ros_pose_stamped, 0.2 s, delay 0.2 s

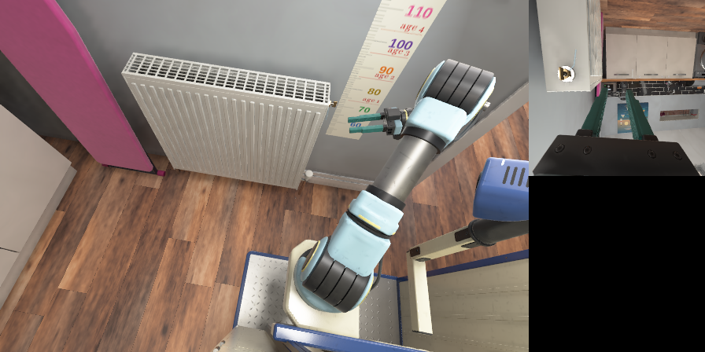R 97 -611 855, 96 12 -26, -10 99 9, 34. Camera 317 -35 1532, 4 -45 -89, -99 -16 4
pose: {position: {x: 0.0967, y: -0.6108, z: 0.8545}, orientation: {x: -0.010, y: 0.792, z: 0.066, w: 0.607}}
gripper: {position: 0.0335}

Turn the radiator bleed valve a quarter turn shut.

pose: {position: {x: 0.0879, y: -0.6884, z: 0.8279}, orientation: {x: 0.000, y: 0.729, z: 0.016, w: 0.684}}
